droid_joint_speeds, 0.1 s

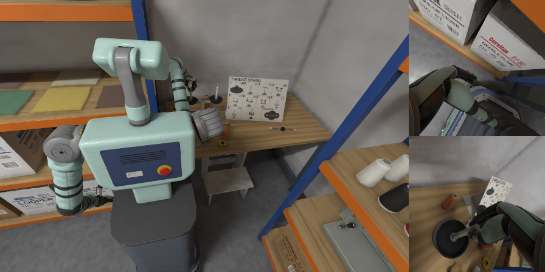R joints 60 -3 14 84 23 -162 124, 569 -249 1022, 0 0 -100, 28 -96 0, 5, tips 12 31 104, 20 50 105, 5 47 104. L joints -10 18 -5 52 94 -47 30, 195 262 505, 6 -90 -43, -42 -42 81, 81, tips 13 10 103, 18 -89 104, 3 -89 105. Torso joints 264. Base. Camera -460 -79 1657, 69 -19 -70, -21 -98 6

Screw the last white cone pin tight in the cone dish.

[-0.30, 0.29, -0.39, 0.48, 0.54, 0.25, -0.83, 1.00, -0.005, -0.013, 0.009, 0.000, 0.009, 0.007, 0.000, 0.000, 0.000, -0.01, 0.00, 0.00, 0.02, -0.01, 0.01, 0.01, 0.00, 0.000, 0.000, 0.000, 0.000, 0.000, 0.000, 0.000, 0.000, 0.000, 0.000, 0.000, 0.000, 0.00]
